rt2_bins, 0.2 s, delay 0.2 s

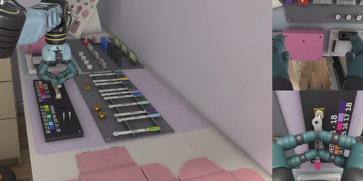R 373 -183 818, 1 0 -100, -100 6 -1, 0, tips 19 -8 108, 19 8 108, -19 8 109, -19 -8 109. L 498 246 1023, 0 0 -100, 0 -100 0, 112, tips 19 66 131, 19 -66 131, -19 -66 131, -19 66 131. Base. Camera 243 -1046 1216, 38 82 -43, 92 -38 8

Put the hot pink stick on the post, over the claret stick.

0 128 128 128 128 128 128 255 128 128 128 128 128 128 128 128 128 128 128 128 128 128 128 128 128 128 0 128 128 128 128 128 128 128 128 128 128 128 128 128 128 128
